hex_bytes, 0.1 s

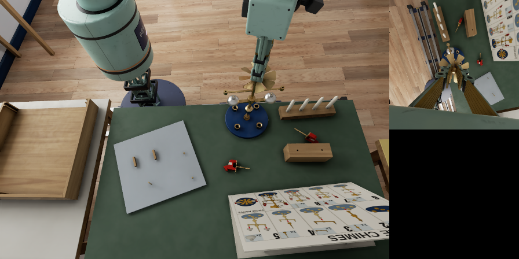R 132 502 401, 1 100 -3, -37 -2 -93, 18. Camera 1602, -9 91 41, 100 10 0

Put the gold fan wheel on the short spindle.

800800817800800800F28
